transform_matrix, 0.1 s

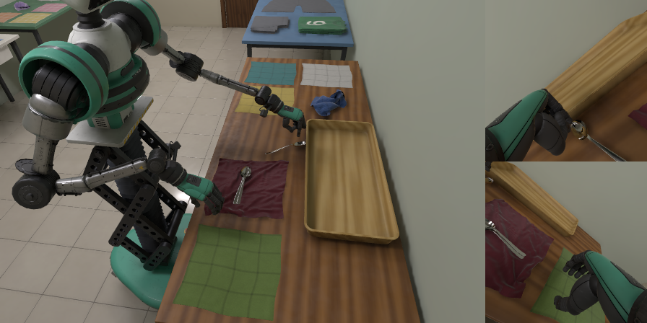R 334 -203 901, 9 1 -100, 100 0 9, 50, tips 15 14 124, 21 79 125, 4 79 125, -13 80 122, -28 81 110. L 607 275 846, 28 -4 -96, -95 11 -28, 0, tips 21 -44 81, 17 -48 125, 6 -43 74, -10 -41 66, -22 -39 60. Base. Camera 575 -858 1680, -14 74 -66, 99 15 -3
right matrix: -0.004 0.996 0.088 0.334 1.000 0.003 0.007 -0.203 0.007 0.088 -0.996 0.901; gripper: 0.050; thumb: 0.015 0.014 0.124; index: 0.021 0.079 0.125; middle: 0.004 0.079 0.125; ring: -0.013 0.080 0.122; little: -0.028 0.081 0.110
left matrix: -0.114 -0.953 0.281 0.607 -0.993 0.107 -0.040 0.275 0.008 -0.284 -0.959 0.846; gripper: 0.000; thumb: 0.021 -0.044 0.081; index: 0.017 -0.048 0.125; middle: 0.006 -0.043 0.074; ring: -0.010 -0.041 0.066; little: -0.022 -0.039 0.060
base: 0.000 0.000 0.000

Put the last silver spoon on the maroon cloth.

right matrix: -0.004 0.996 0.088 0.334 1.000 0.004 0.007 -0.203 0.007 0.088 -0.996 0.901; index: 0.021 0.078 0.125; middle: 0.004 0.078 0.125
left matrix: 0.009 -0.965 0.260 0.607 -1.000 -0.008 0.006 0.275 -0.003 -0.260 -0.966 0.836; thumb: 0.021 -0.044 0.080; ring: -0.010 -0.040 0.067
